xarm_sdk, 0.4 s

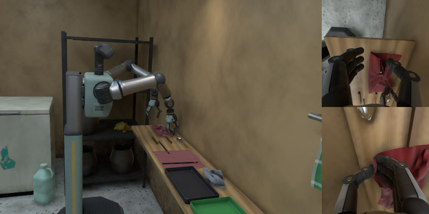R 617 -9 26, 20 1 -98, -98 2 -20, 2, tips 0 -9 144, 23 9 146, 0 11 147, -23 9 147. L 523 230 88, 1 0 -100, 100 -2 1, 55, tips 0 37 145, 23 -35 147, 0 -36 147, -23 -36 147. Base. Camera -91 -1903 691, 29 93 -23, 96 -29 6
right.set_servo_cartesian([616.7, -8.9, 25.7, -168.6, 0.5, -90.9])
right.set_gripper_position(15)
right.move_thumb(0.0, -9.3, 144.2)
right.move_index(23.0, 8.9, 146.2)
right.move_middle(0.0, 10.5, 146.7)
right.move_ring(-23.0, 8.8, 146.6)
left.set_servo_cartesian([522.8, 229.6, 88.5, 179.6, 0.1, 88.9])
left.set_gripper_position(369)
left.move_thumb(0.0, 36.9, 145.0)
left.move_index(23.0, -35.1, 146.6)
left.move_middle(0.0, -35.5, 146.5)
left.move_ring(-23.0, -35.6, 146.5)
base.move(0.0, 0.0, 0.0)

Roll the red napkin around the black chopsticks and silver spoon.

right.set_servo_cartesian([612.9, -9.9, 37.1, -169.3, 0.3, -89.7])
right.set_gripper_position(84)
right.move_thumb(0.0, -15.9, 144.9)
right.move_index(23.0, 14.1, 146.5)
right.move_middle(0.0, 14.1, 146.3)
right.move_ring(-23.0, 14.4, 146.6)
left.set_servo_cartesian([516.2, 216.7, 83.3, 179.6, 0.2, 88.8])
left.set_gripper_position(273)
left.move_thumb(0.0, 29.5, 145.1)
left.move_index(23.0, -27.5, 146.6)
left.move_middle(0.0, -27.9, 146.5)
left.move_ring(-23.0, -28.0, 146.5)
